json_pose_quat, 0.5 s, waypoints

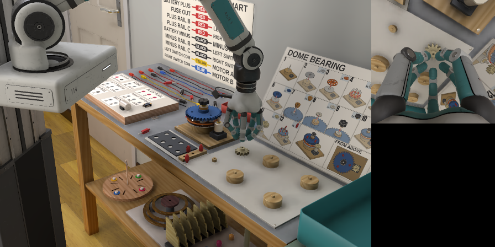R 522 322 60, 0 0 -100, 91 41 0, 26, tips 0 -21 147, 20 -6 146, 12 17 146, -12 17 146, -19 -7 147. Base. Camera 686 -938 682, -24 87 -42, 96 27 0
{"arm": {"position": [0.522, 0.322, 0.060], "rotation": [0.002, -0.543, -0.840, 0.001], "gripper": 0.026, "thumb": [0.000, -0.021, 0.147], "index": [0.020, -0.006, 0.146], "middle": [0.012, 0.017, 0.146], "ring": [-0.012, 0.017, 0.146], "little": [-0.019, -0.007, 0.147]}, "base": [0.000, 0.000, 0.000]}

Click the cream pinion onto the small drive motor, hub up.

{"arm": {"position": [0.523, 0.322, 0.020], "rotation": [-0.002, -0.542, -0.840, -0.001], "gripper": 0.016, "thumb": [0.000, -0.016, 0.147], "index": [0.016, -0.005, 0.146], "middle": [0.009, 0.013, 0.146], "ring": [-0.009, 0.013, 0.147], "little": [-0.014, -0.005, 0.147]}}
